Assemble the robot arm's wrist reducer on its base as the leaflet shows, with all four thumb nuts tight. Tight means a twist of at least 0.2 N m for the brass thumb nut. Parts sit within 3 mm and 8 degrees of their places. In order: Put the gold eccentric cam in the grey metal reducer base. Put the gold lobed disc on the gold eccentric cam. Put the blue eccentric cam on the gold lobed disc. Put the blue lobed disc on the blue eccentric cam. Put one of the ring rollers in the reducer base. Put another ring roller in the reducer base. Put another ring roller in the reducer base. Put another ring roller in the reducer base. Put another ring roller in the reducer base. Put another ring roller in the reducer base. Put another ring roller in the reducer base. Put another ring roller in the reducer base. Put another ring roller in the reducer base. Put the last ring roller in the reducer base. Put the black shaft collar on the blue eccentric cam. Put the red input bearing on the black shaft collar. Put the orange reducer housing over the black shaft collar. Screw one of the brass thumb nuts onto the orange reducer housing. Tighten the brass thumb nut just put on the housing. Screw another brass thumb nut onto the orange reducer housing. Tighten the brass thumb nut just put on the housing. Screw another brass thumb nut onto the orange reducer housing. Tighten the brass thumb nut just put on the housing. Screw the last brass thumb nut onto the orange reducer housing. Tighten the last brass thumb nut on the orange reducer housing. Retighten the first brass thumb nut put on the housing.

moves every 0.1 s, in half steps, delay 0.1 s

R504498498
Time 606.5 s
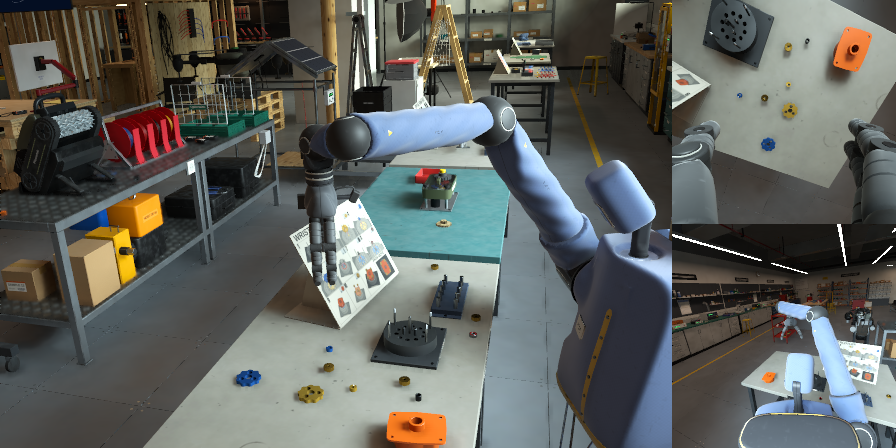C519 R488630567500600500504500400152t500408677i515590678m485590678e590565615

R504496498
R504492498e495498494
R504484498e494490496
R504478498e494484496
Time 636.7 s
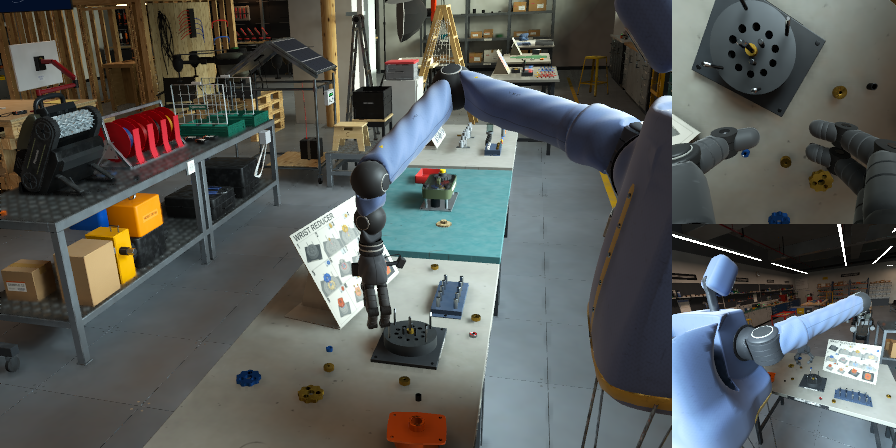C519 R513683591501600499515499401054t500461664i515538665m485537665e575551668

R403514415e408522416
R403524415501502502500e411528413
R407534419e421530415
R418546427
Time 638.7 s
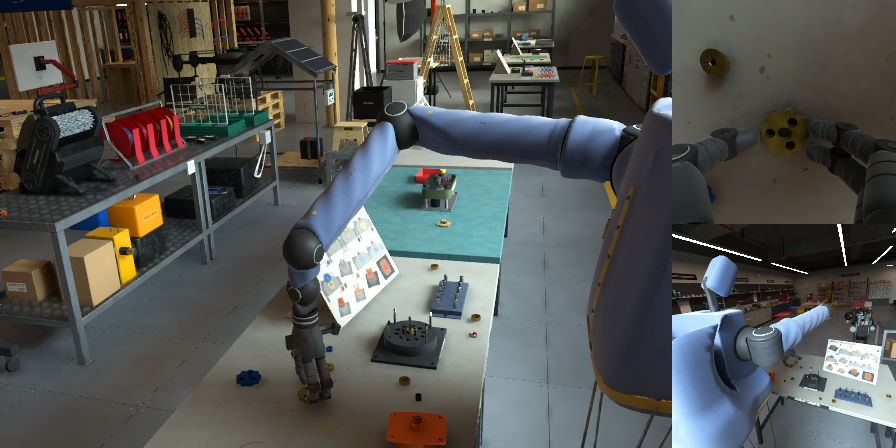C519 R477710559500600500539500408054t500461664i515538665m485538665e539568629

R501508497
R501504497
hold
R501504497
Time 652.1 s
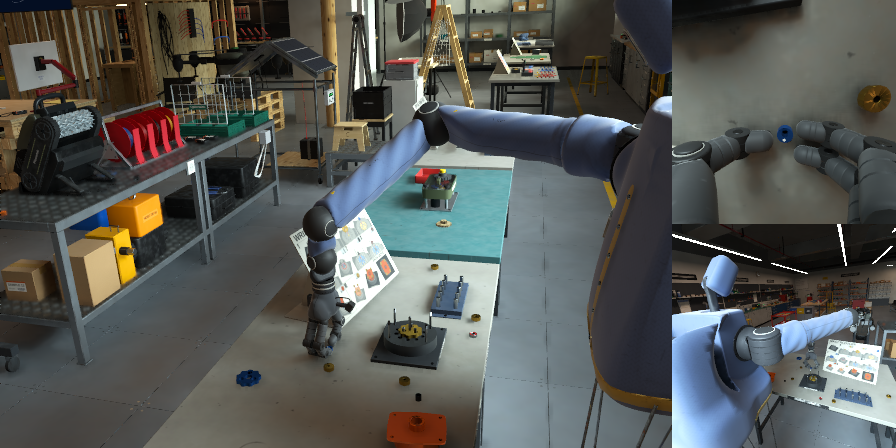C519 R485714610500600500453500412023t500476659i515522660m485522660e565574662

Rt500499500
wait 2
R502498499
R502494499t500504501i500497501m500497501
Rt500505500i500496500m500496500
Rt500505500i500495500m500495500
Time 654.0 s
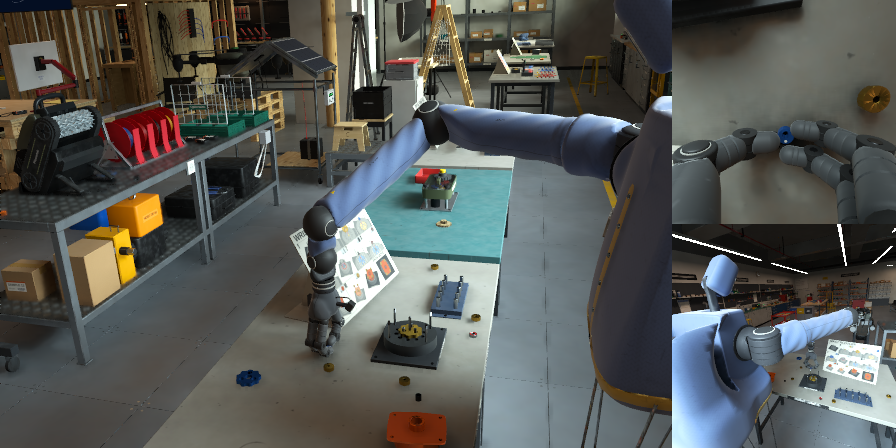C519 R485713610500600500453500412004t500484658i515516660m485506658e564573662

Rt500509494i500489494m500493496
Ri500489494
Rt500510495i500487494m500495498
R501496497
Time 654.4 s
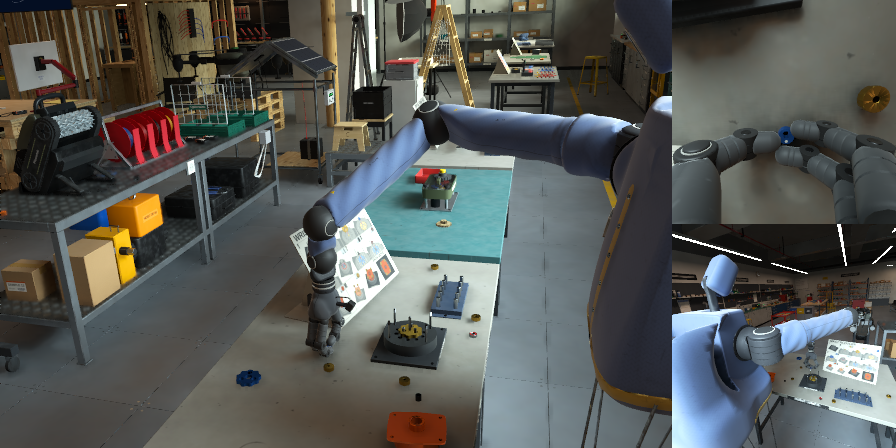C519 R485713610501600500453500412002t500485657i515516661m485501656e564573662

Rt500511495m500497500
Ri500485493
Rt500509496i500491496m500497499
Rt500507497i500497500m500499500
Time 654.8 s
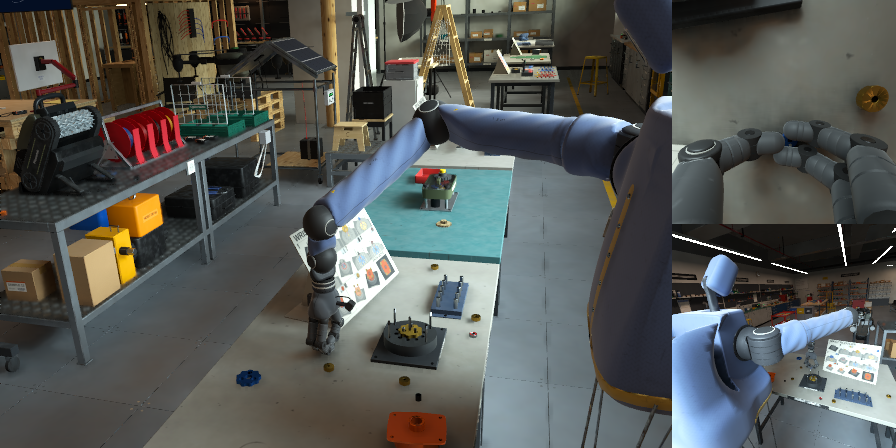C519 R485713610500600500453500412000t500490656i515506656m485500656e565573662

Rt500504499i500501502m500497501
Rt500501500i500503503m500499502
Rm500503502
Ri500502502m500503501
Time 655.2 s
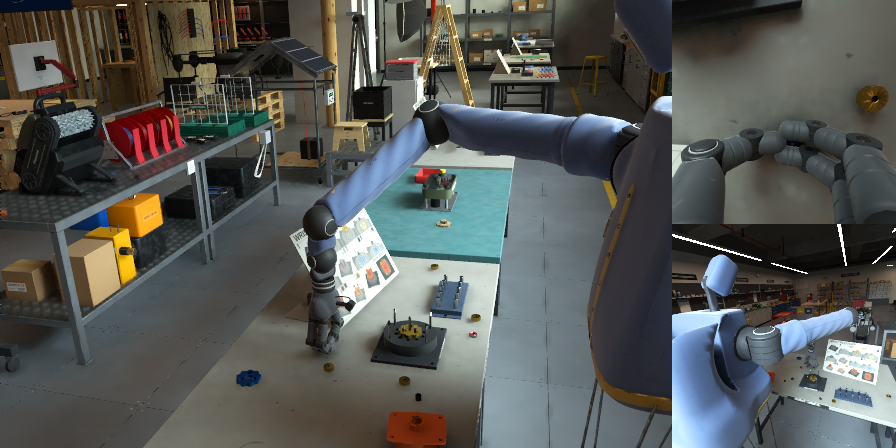C519 R485713610500600500453500412000t500491657i515505656m485501657e565573662

R501498497t500503499
R501494497t500503498i500501501m500501500
Rt500503498i500500501
Rt500503498m500499500
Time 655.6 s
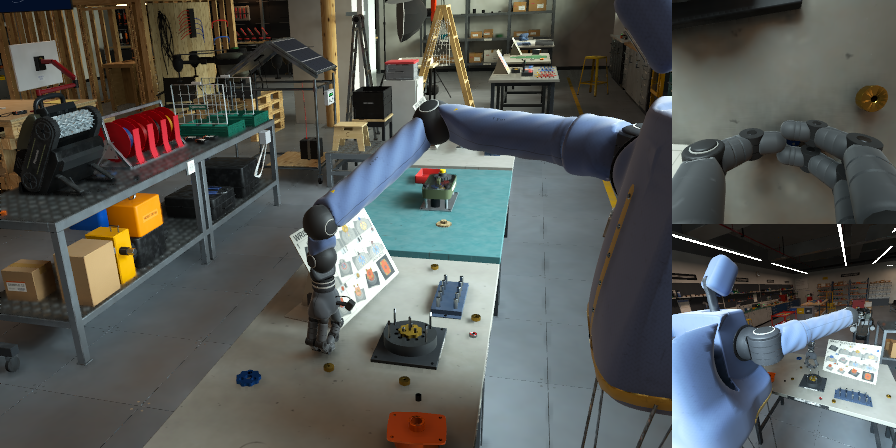C519 R485713610500600500453500412000t500491658i515506657m485503658e565573662

Rt500503498i500499500
R501492497t500501499i500501501m500500501
R501488497t500499500i500502501m500502501
R501482497
R501480497i500502501m500502501
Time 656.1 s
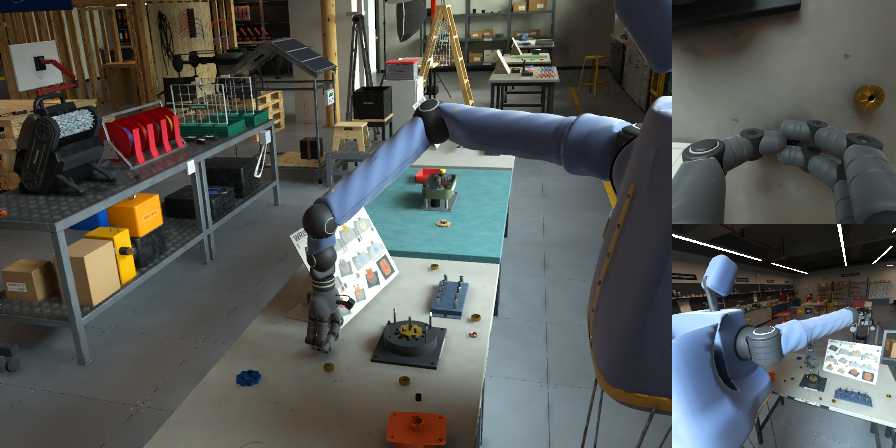C519 R485712610500600500453500412000t500491658i515506658m485503658e565572662

R501480497i500501501m500501501
R501480497t500505498i500497499m500497499
R502478499t500507495i500494497m500494497
R504478498t500507496
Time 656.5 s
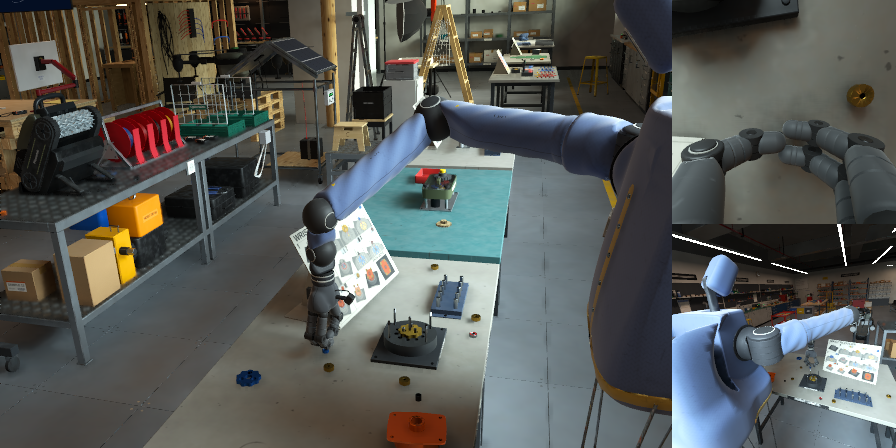C519 R485708610500600500453500412000t500491657i515507659m485505659e565570662

R503484496t500504497i500497498m500496498
R501492497t500500501i500501500m500500501
Rt500498501i500503501m500502501
Rt500497501m500502501
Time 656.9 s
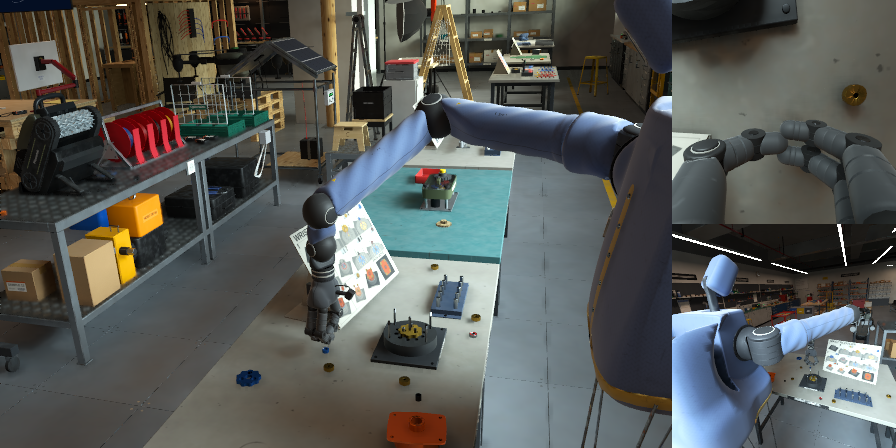C519 R485705610500600500453500412000t500492657i515505658m485504658e566569663

hold
Rt500497501i500503501m500503501
Rt500492501i500508501m500510501
Rt500488501i500513501m500515501
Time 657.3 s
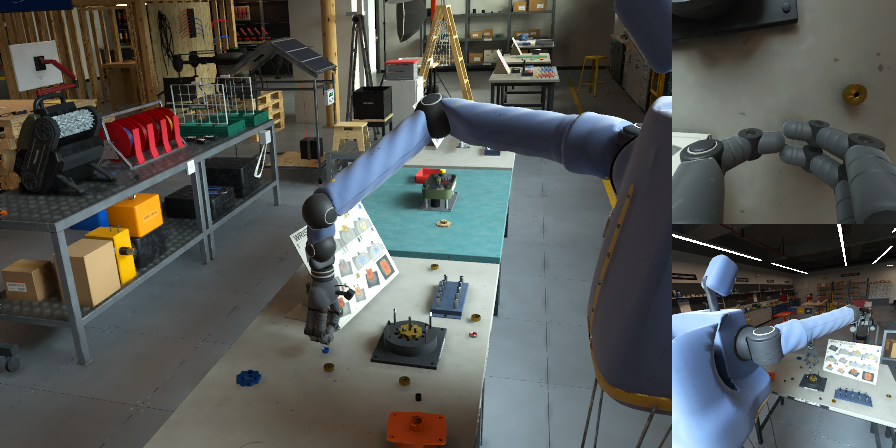C519 R485705610500600500453500412000t500489658i515509659m485506659e566569663

Rt500488501i500512501m500515501
Rt500493500
Ri500504500m500504500
hold
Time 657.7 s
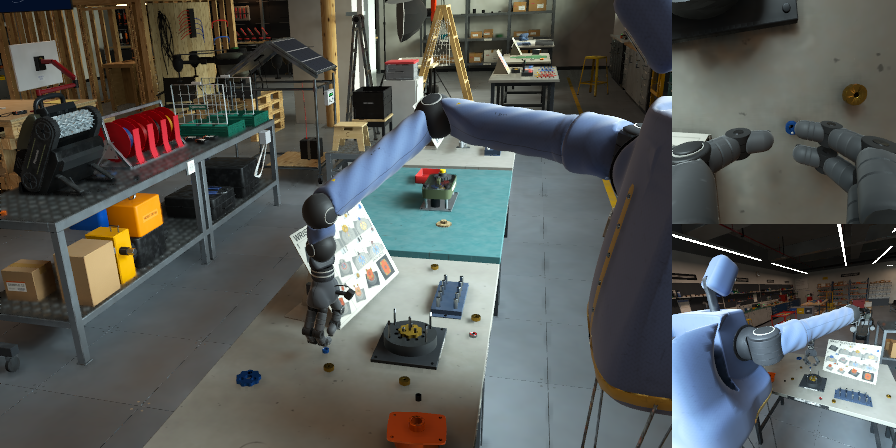C519 R485705610500600500453500412022t500477659i515521660m485522661e566569663

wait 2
R501496497
R501484497501492502500
R500468496501480502500
R501470497500482500500
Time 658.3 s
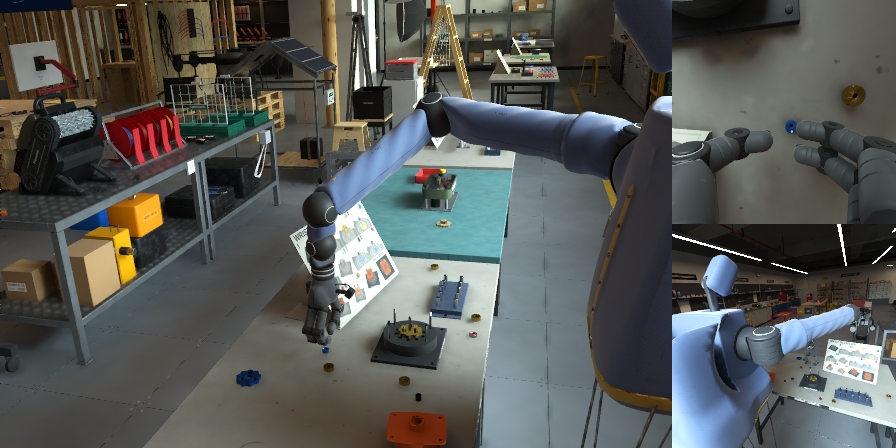C519 R485703610500600500456500410023t500476659i515522660m485522660e566568663

R503486496
R501496497500498500500
hold
hold
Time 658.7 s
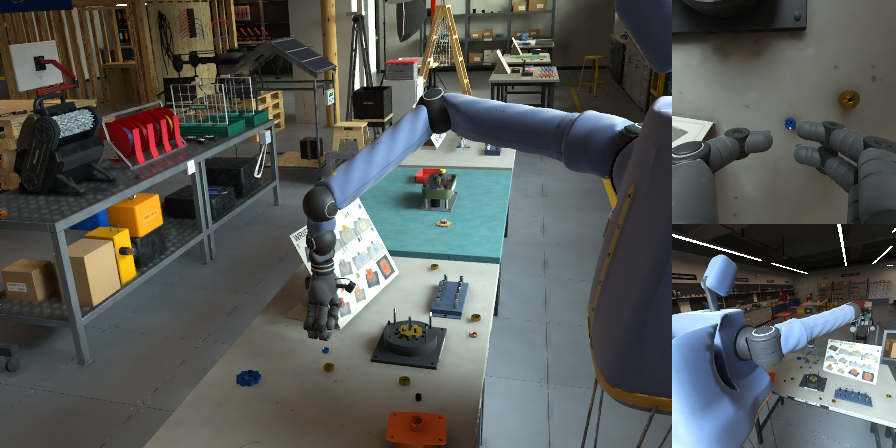C519 R485701610500600500462500407023t500476659i515522660m485522660e567565663

R503486496e499492498
R503468496500498500500e502482499
R501450497500494500500e504472500
R501442497500490500500
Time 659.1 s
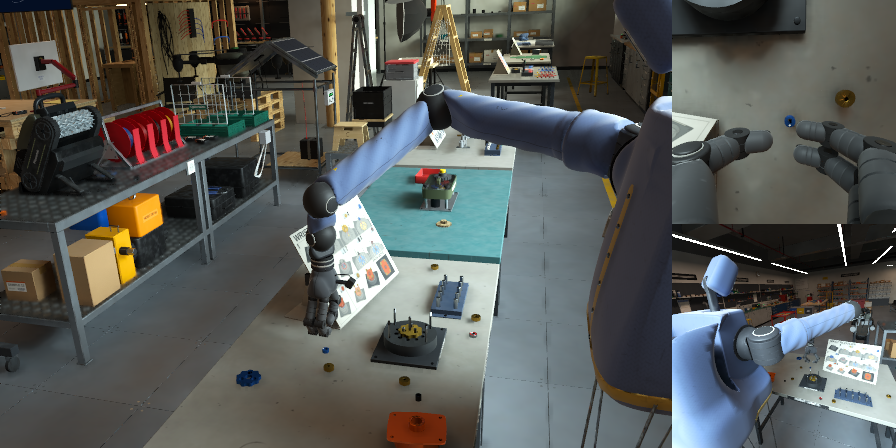C519 R485697610500600500463500407023t500476659i515522660m485522660e567563663

R501444497500490500500
R503454496500490500500
R501472497
R501486497
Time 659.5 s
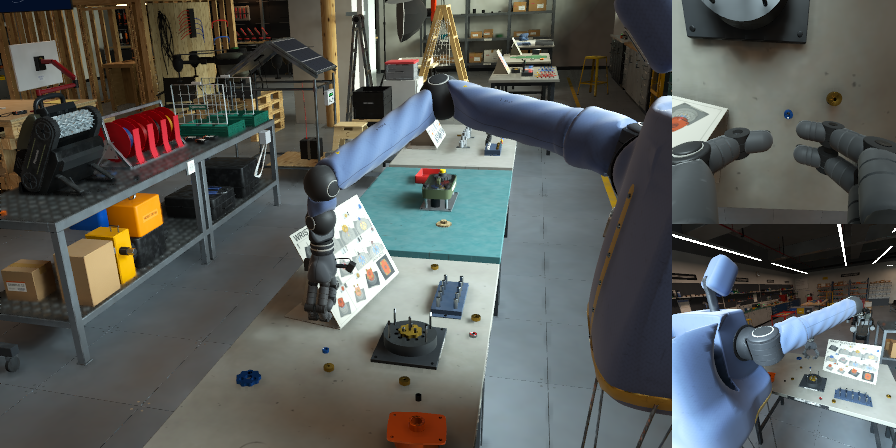C519 R485686610499600500470499405023t500476659i515522660m485522660e569556664

hold
hold
R498514496501502497500
R495532494501506497500
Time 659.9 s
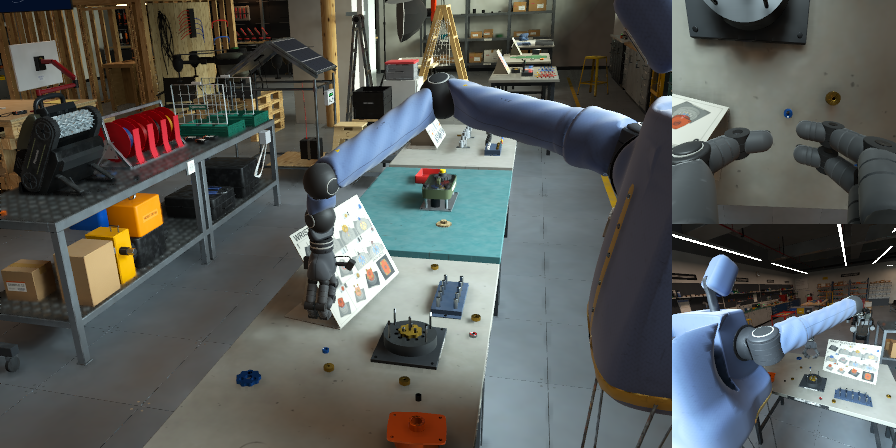C519 R485686610499600500470500405023t500476659i515522660m485522660e570556664

R491548491500510500500
R489554492500510500500e481538489
R495550494500506500500e479534486
R497536495501504502500e487528491
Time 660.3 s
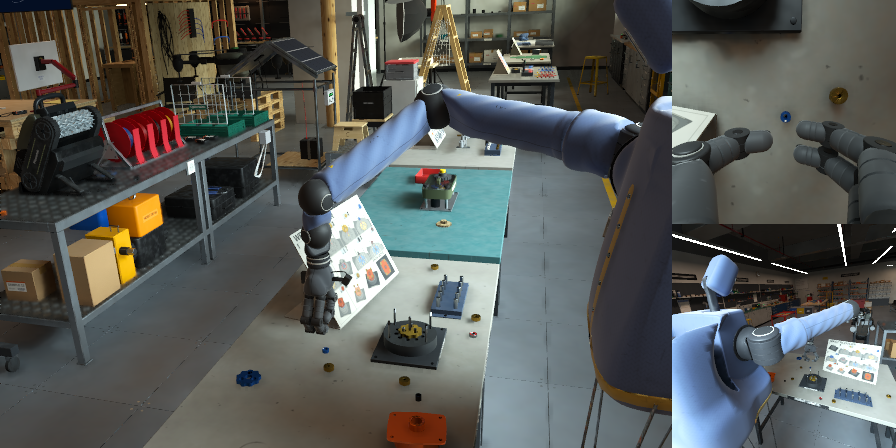C519 R483697609501600500464500407023t500476659i515522660m485522660e565562662

R500518496501502502500
hold
hold
hold
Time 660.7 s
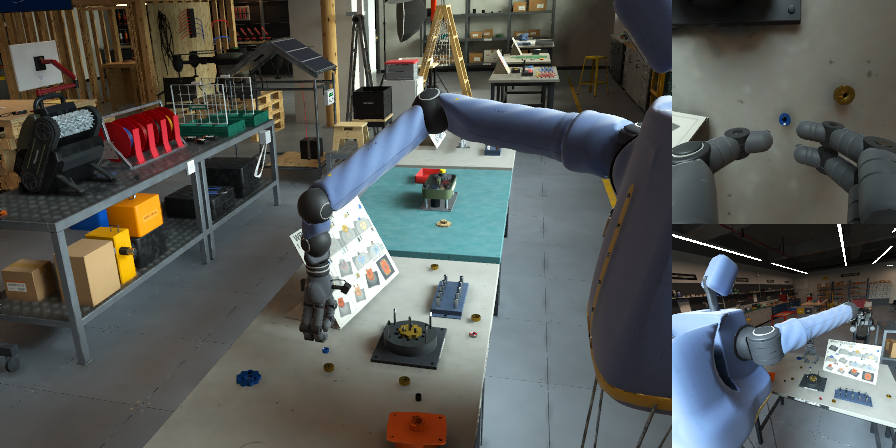C519 R482701609501600500463500407023t500476659i515522660m485522660e564565661

hold
hold
R504498498500516500500
R504502500500536500500
R504514500501550502500
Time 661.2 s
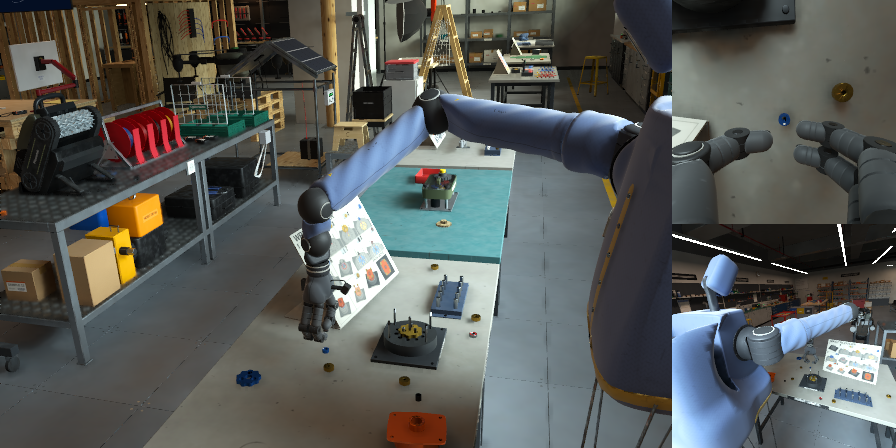C519 R483701609501600500455500410023t500476659i515522660m485522660e564565661

R503526501501554502500e503536505
R503534501500546500500e499532503
R504536500500534500500
R502526499501518502500
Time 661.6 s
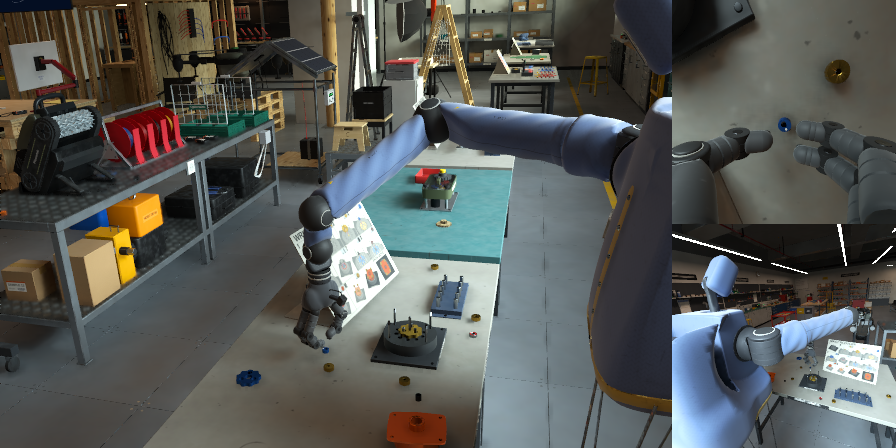C519 R483707609500600500427500432023t500476659i515522660m485522660e565572662

R502518499
R502512499500500500500
R503516496
R501512497
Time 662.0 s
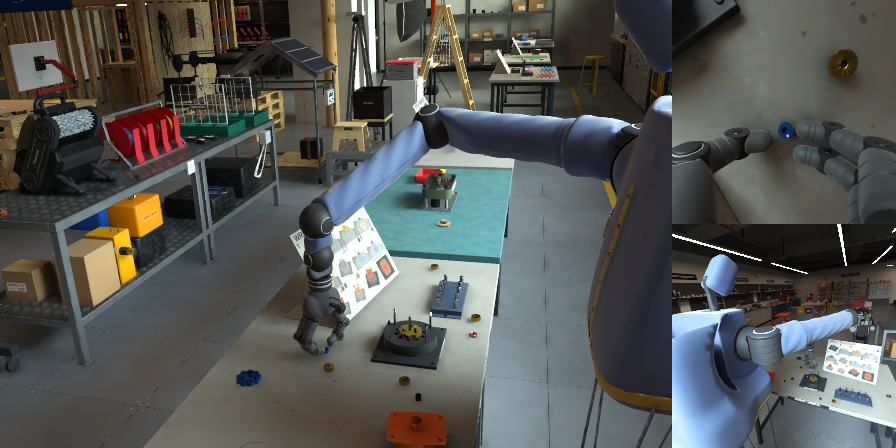C519 R483712610500600500424500435023t500476659i515522660m485522660e564575662

R501508497
R501502497
Rm500501500
R502502499
hold
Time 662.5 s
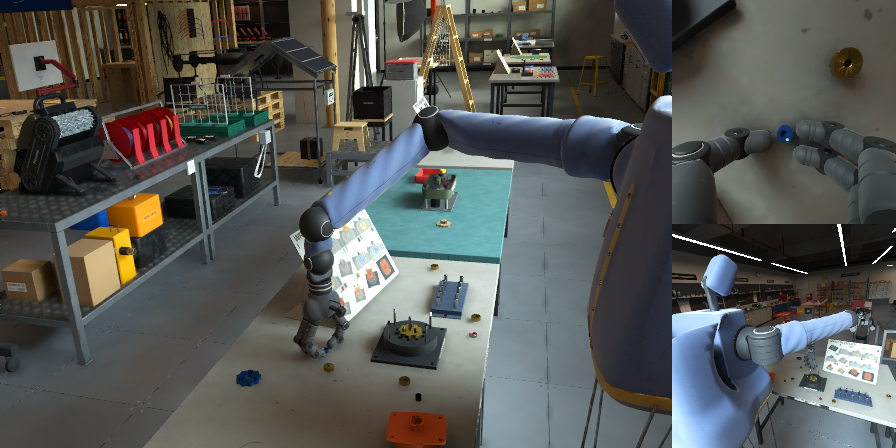C519 R483714609500600500424500435023t500476658i515522660m485522660e564577662

hold
R501498497i500501501
R501494497t500504501i500497501m500497501
Rt500505501i500496501m500496501
Rt500505500i500495500m500495500
Rt500504500i500495500m500495500
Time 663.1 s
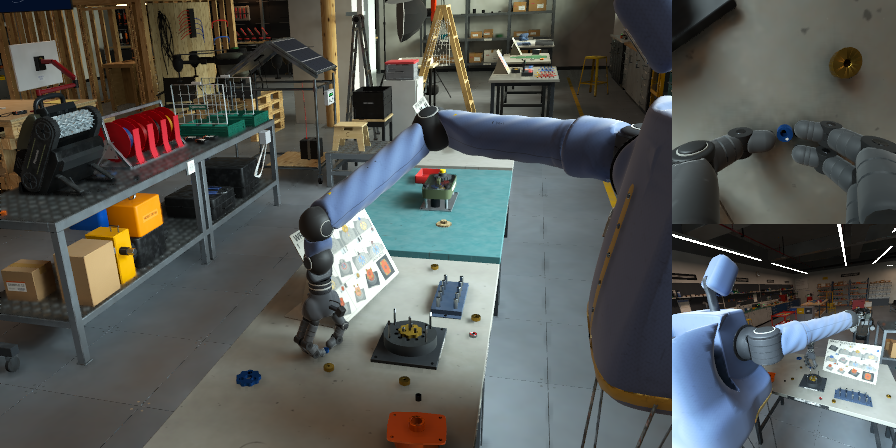C519 R483714609500600500424500435017t500480659i515520660m485519660e564577662

Rt500503500i500495500m500495500
Rt500503500i500495500m500495500
Rt500498500i500500499m500495500
Rt500498499m500495500
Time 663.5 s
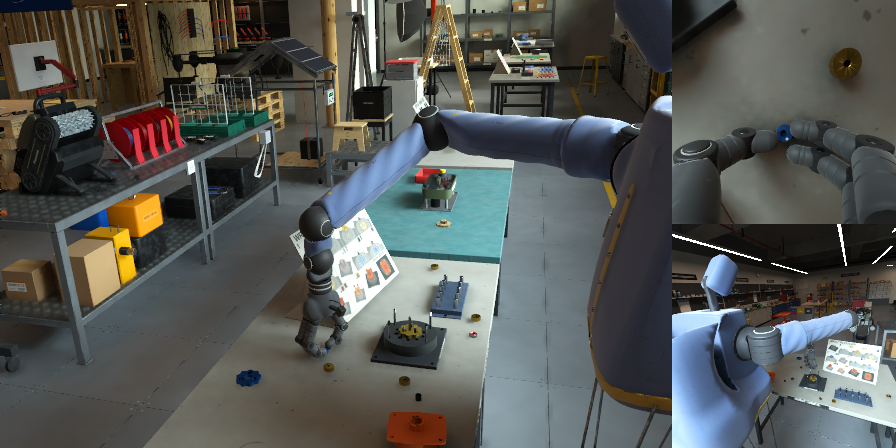C519 R483714609500600500424500435010t500483659i515516661m485514660e564577662

Ri500501499m500495500
Rt500501500i500499500m500500499
Rt500506498i500496499m500498498
Rt500510495i500492497m500495496
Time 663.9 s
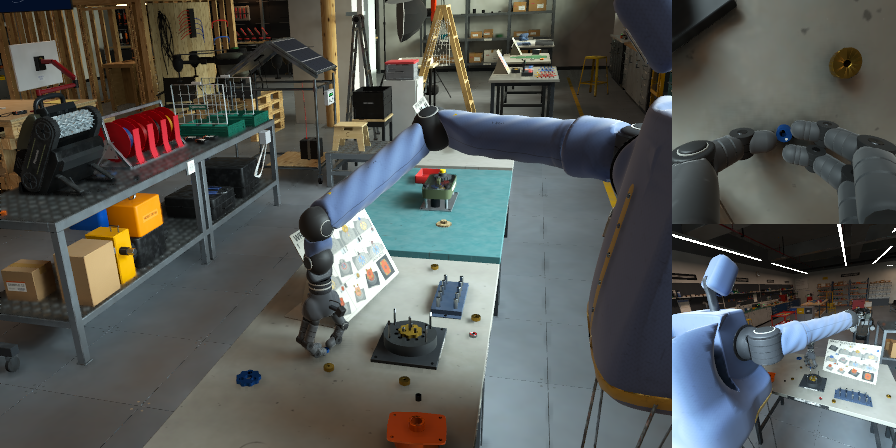C519 R483714609500600500424500435009t500481659i515516660m485510660e564577662

Rt500512493i500490495m500492495
hold
Rt500509495m500496499
R502496499t500505498i500491496m500501502
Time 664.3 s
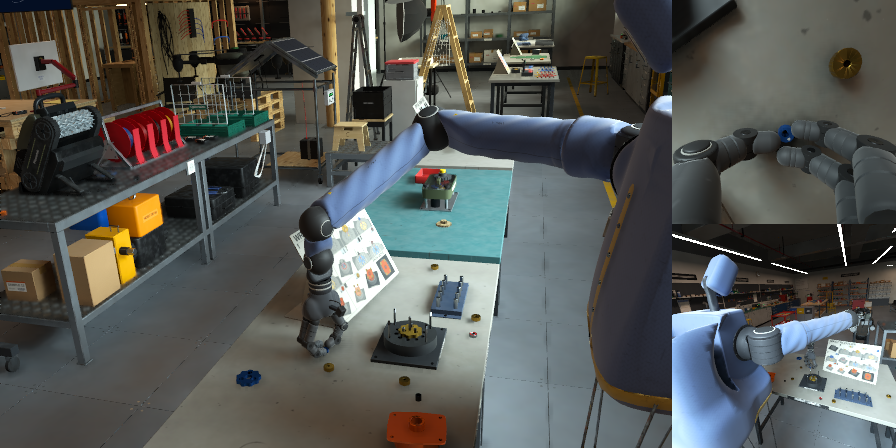C519 R483714609500600500424500435003t500485658i515517661m485503655e564577662

Rt500504499i500492497m500503503
hold
R503496496t500504498
hold
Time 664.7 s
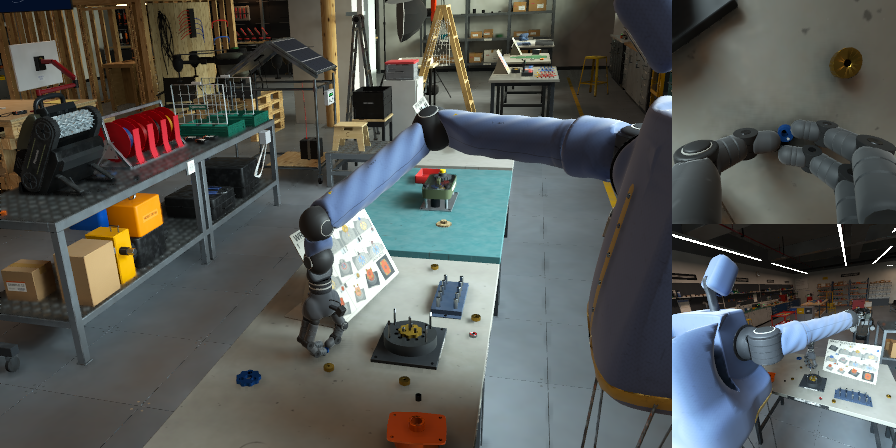C519 R483713609500600500424500435004t500484659i515517661m485505658e564577662

R501496497t500505497i500491496m500499500
hold
hold
R501490497
R501482497
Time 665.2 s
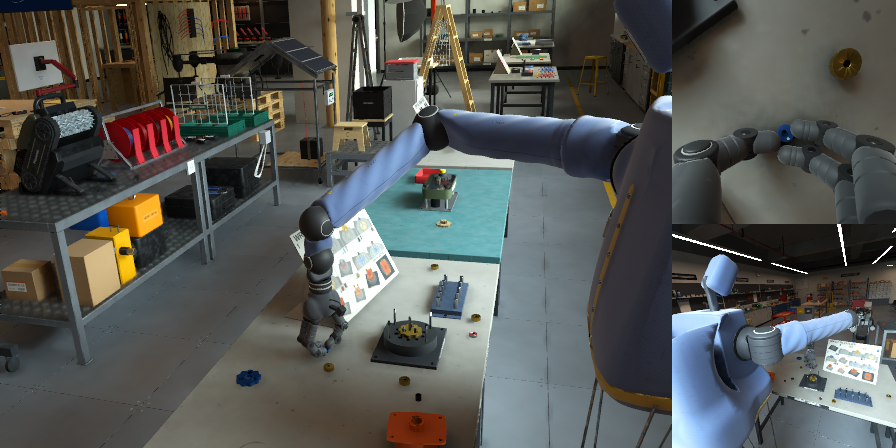C519 R483713609500600500424500435003t500484659i515516661m485504658e564577662

R501478497
R504478498
R504478498
R501480497
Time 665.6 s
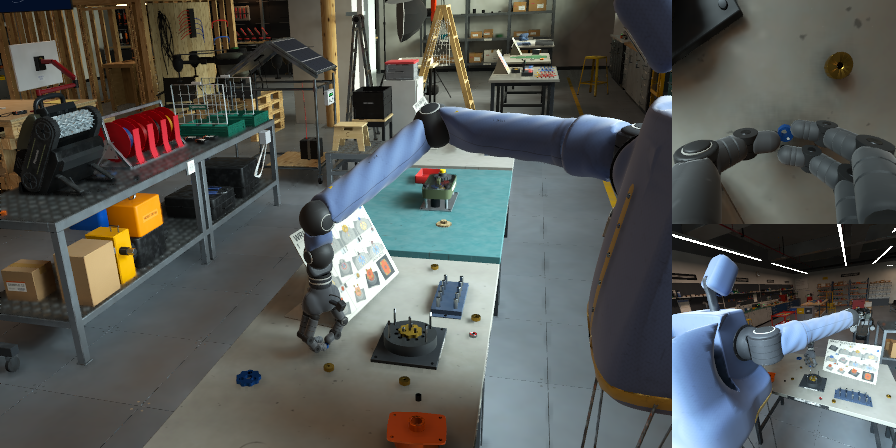C519 R483710609500600500424500435003t500484659i515516661m485504658e565575662

R501480497
R501480497
R501486497
hold
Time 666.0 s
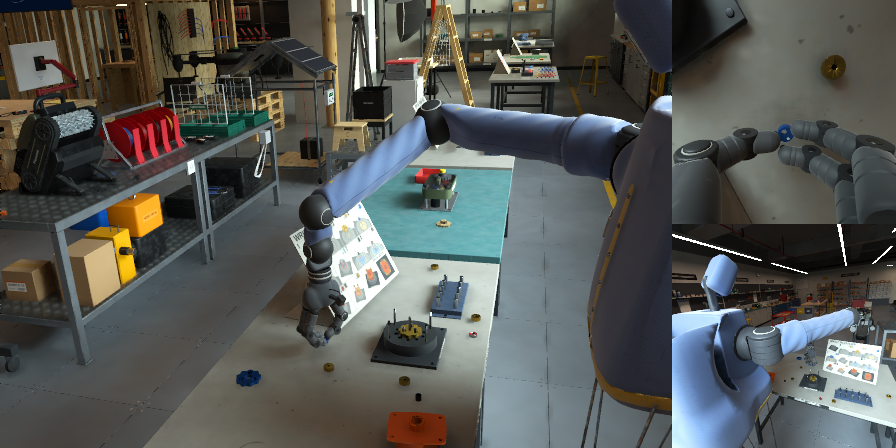C519 R483706609500600500424500435003t500484659i515516661m485504658e566573663

hold
R505476497500498500500e503486501
R513452498500492500500e510466506
R530428498500476500500i500490495
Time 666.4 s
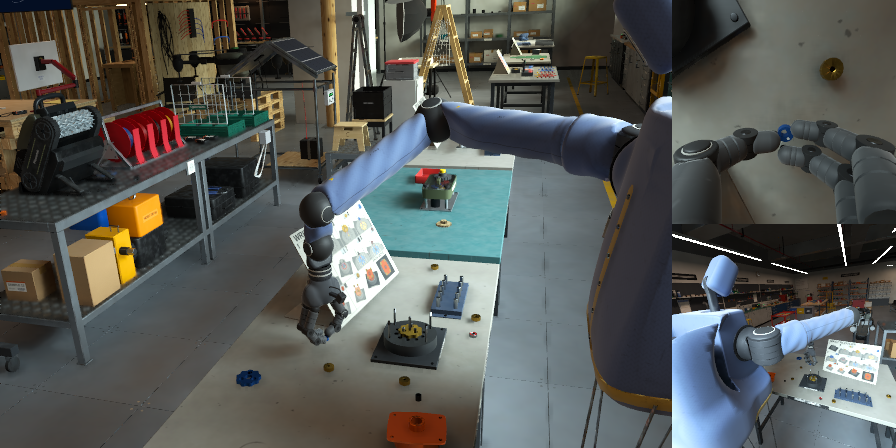C519 R484703609500600500425500434003t500484659i515516661m485504658e566571663

R553422498501458497500t500505498
R580432500500438496500
R598446500498420496500t500507497i500489494m500499499e561456541
R606464502498414496500t500508496i500488494m500498499e563462540
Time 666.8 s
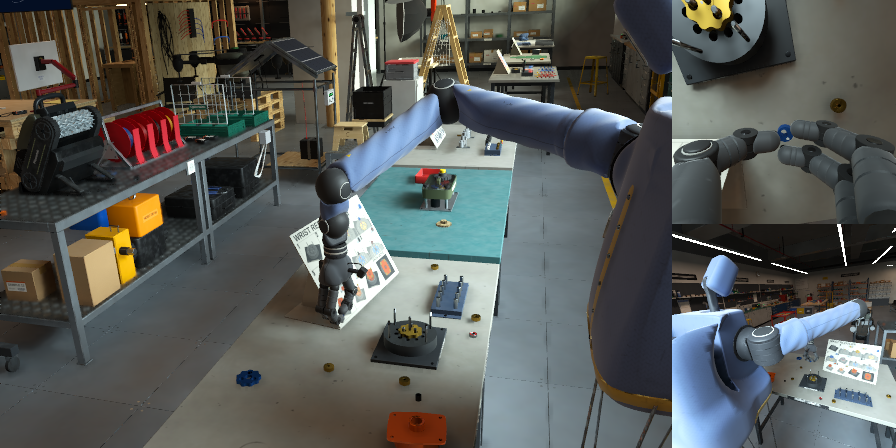C519 R497688609501600500453500412003t500484659i515516661m485504658e574560668

R610476500497412495500t500509495i500487493m500497498e562474538
R609490499497412495500t500510494i500486492m500497498e561484536
R609500499496410496500t500511494i500485492m500497499e559490533
R603508500496416496500m500498499e556498532
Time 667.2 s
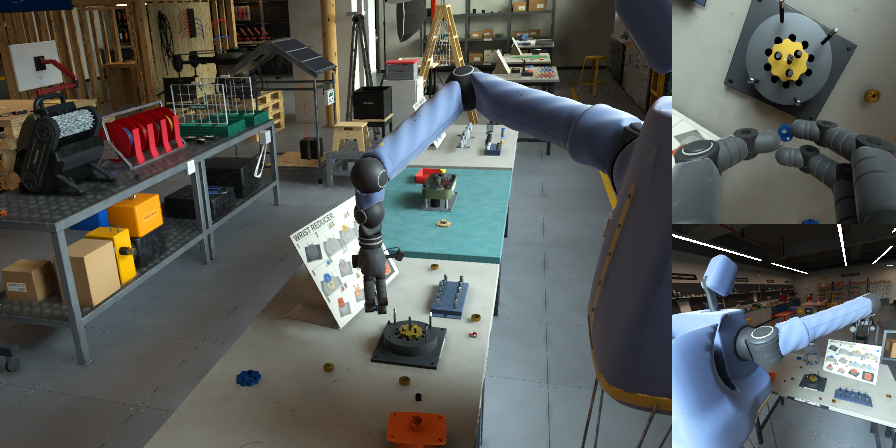C519 R520684610502600499517499401002t500485659i515517661m485501656e588553677

R594516500497424495500t500512493i500484491m500498499e548504529
R573522499497442495500e533514521
R546522497498462496500e517514512
R521514498499482498500
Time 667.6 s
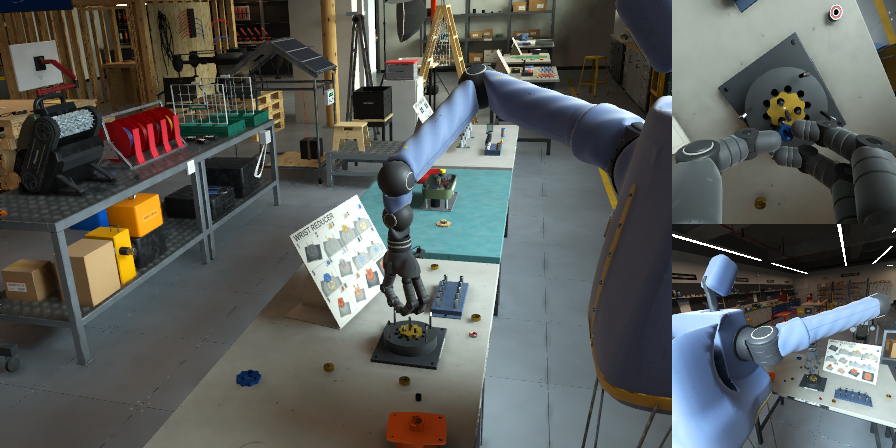C519 R537688610505600498562496421001t500485659i515517661m485500655e598553682

R508502498
Rt500510494i500484491m500500501
Rt500506497i500487493m500502502
R501498497t500505498i500488494m500503503
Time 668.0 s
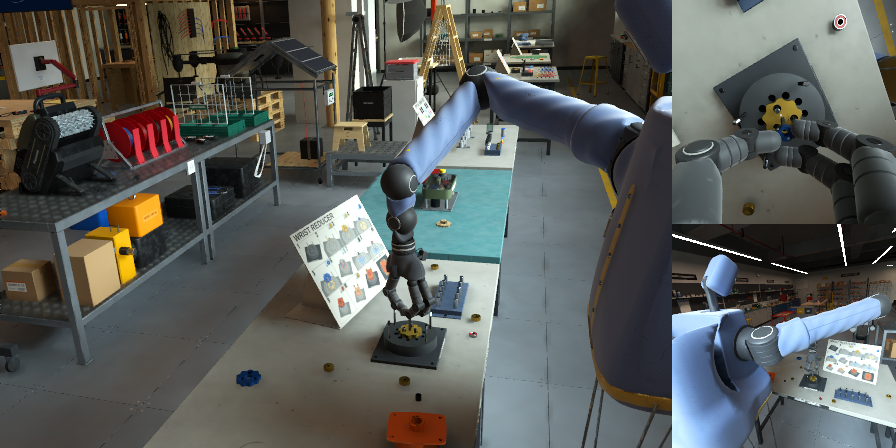C519 R539689610505600498566495425001t500485659i515517661m485500656e599554683

R499502498m500503502
R499504498
R501504497
R501502497
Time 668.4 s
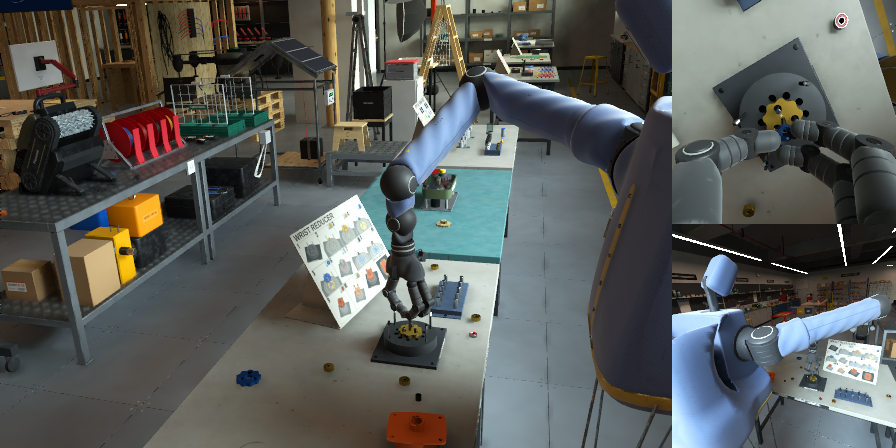C519 R539690610505600498565495424003t500485660i515516661m485503658e599555683

R501502497
R501502497
R503502496
Rt500506497
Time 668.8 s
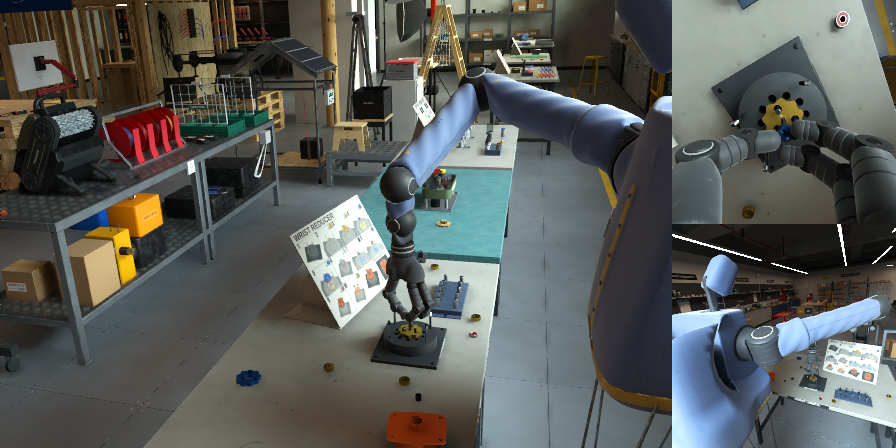C519 R539691610505600498565495424003t500485660i515516661m485503658e598555683

R501502497t500507496i500487493m500499499
Rt500508496m500498499
R502500499
R502500499t500506497i500488494m500500499
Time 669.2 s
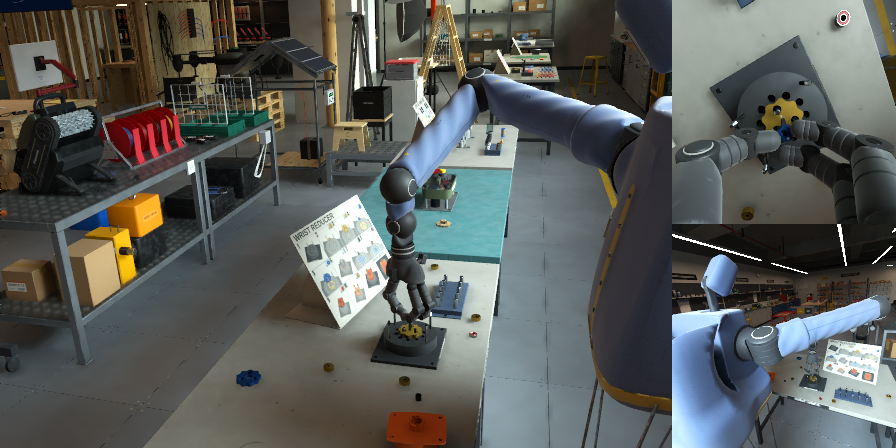C519 R539692610505600498565495424002t500485660i515516661m485503658e598556683

R501500497t500505497m500501500
hold
Rm500501501
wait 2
R501500497
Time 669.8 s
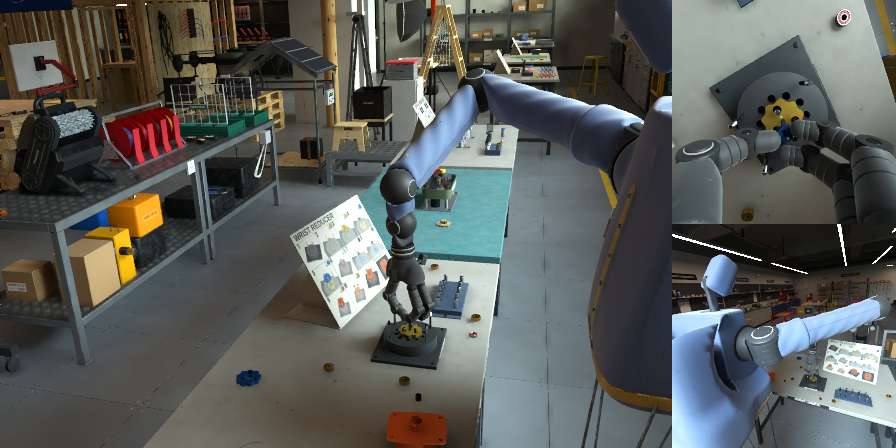C519 R539692610505600498565495424002t500485660i515516662m485503658e598556683

R501502497
R501506497
R501506497
R502504499
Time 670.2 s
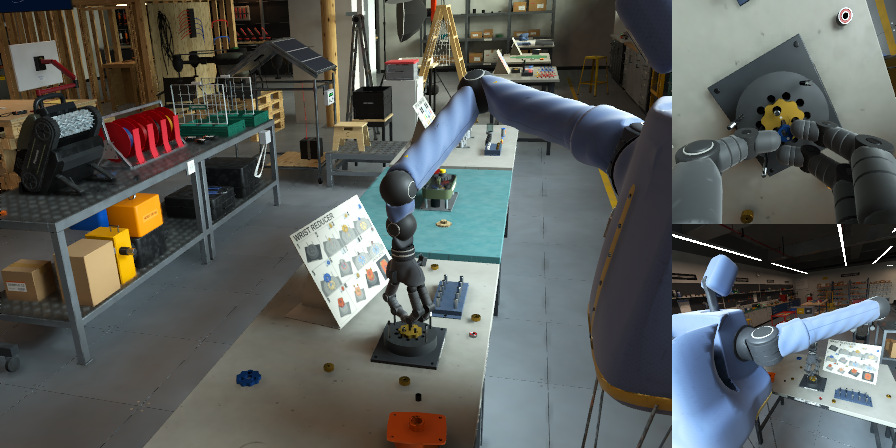C519 R539694610505600498565495424002t500485660i515516662m485503658e598557683

R502502499t500504498i500491495
R501500497t500501499i500497498
Rt500499500i500501500m500501500
Rt500497500i500502500m500502500
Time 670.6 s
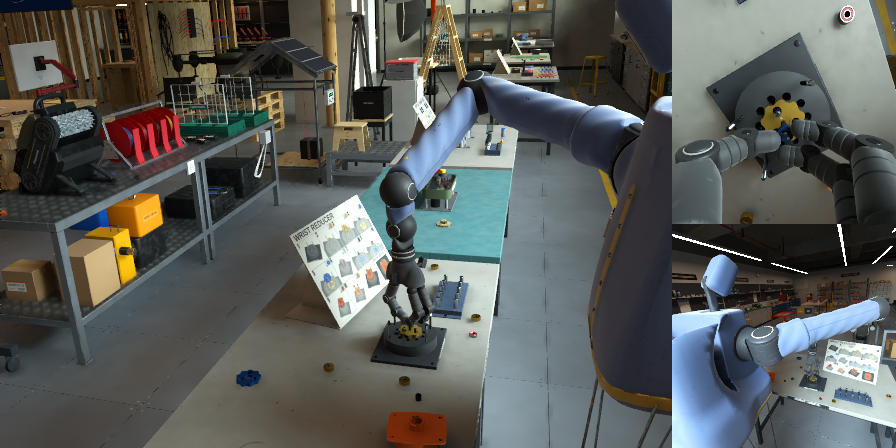C519 R539695610505600498565495424003t500485659i515517662m485503658e597557683

Rt500496500i500503500m500504500
Rt500495500i500504500m500505500
Rt500492499i500508499m500516501
Rt500495499i500504499m500516502
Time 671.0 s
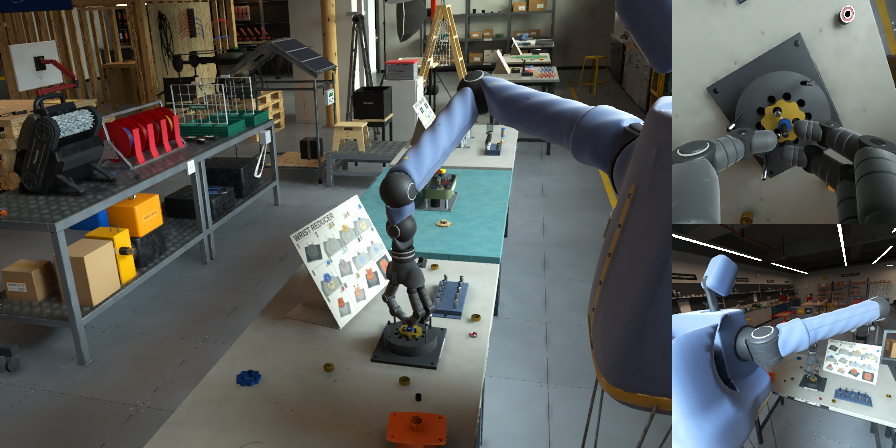C519 R539695610505600498565495424011t500480660i515520662m485507658e597557683

Ri500501499
Ri500499499
hold
hold
hold
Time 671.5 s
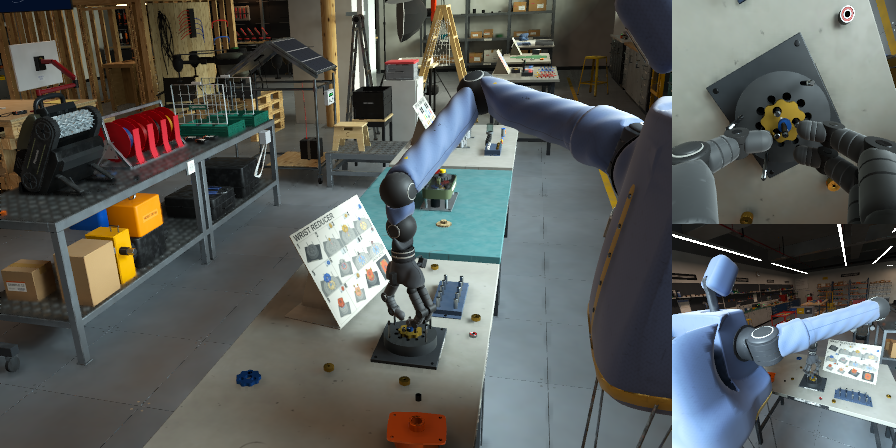C519 R539695610505600498565495424024t500476659i515523660m485522660e597557683

R501492497
R501486497
R501476497
R502474499
R501480497
